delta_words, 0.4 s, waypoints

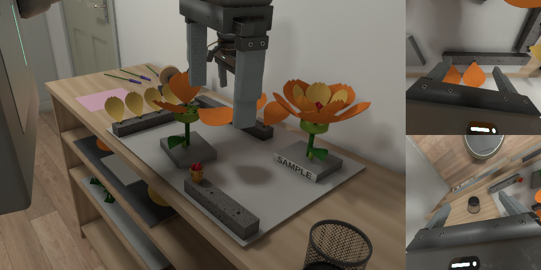R 17 128 337, 0 100 0, -37 0 93, 110. L 89 337 912, 10 99 14, -47 -8 88, 94. Base. Camera 1371, 0 47 88, 100 -1 0

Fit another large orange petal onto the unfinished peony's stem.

R right 0 L right 41 down 51 away 52 ccw 26 tipright 7 B500500500
